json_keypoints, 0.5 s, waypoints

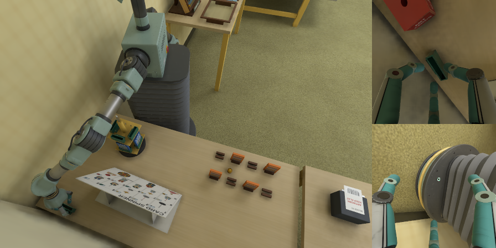R -78 -313 407, -12 48 -87, 42 82 39, 142, tips 0 -82 147, 71 41 147, -71 41 147. L 375 773 789, 7 23 -97, -30 -92 -24, 46, tips 0 31 147, 27 -16 146, -27 -16 146. Base. Camera -254 899 1820, 4 -53 -85, -100 -6 -1
{"right": {"points": [-63.7, -369.9, 511.7, -112.6, -379.1, 375.7, -44.0, -246.4, 438.8], "thumb": [0.0, -81.8, 146.7], "index": [70.7, 40.8, 146.7], "middle": [-70.7, 40.8, 146.7]}, "left": {"points": [366.0, 745.7, 905.3, 365.1, 742.7, 780.9, 384.6, 803.7, 796.8], "thumb": [0.0, 31.1, 146.7], "index": [26.7, -15.6, 146.4], "middle": [-26.7, -15.8, 146.3]}, "base": [0.0, 0.0, 0.000]}

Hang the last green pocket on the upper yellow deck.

{"right": {"points": [-63.8, -370.1, 511.5, -112.6, -379.1, 375.5, -44.0, -246.5, 438.7], "middle": [-70.7, 40.8, 146.8]}, "left": {"points": [365.7, 745.7, 889.2, 364.9, 742.7, 764.7, 384.5, 804.0, 780.8], "thumb": [0.0, 30.4, 146.7], "index": [26.1, -15.6, 146.3], "middle": [-26.4, -15.7, 146.1]}, "base": [-0.1, 0.0, 0.000]}
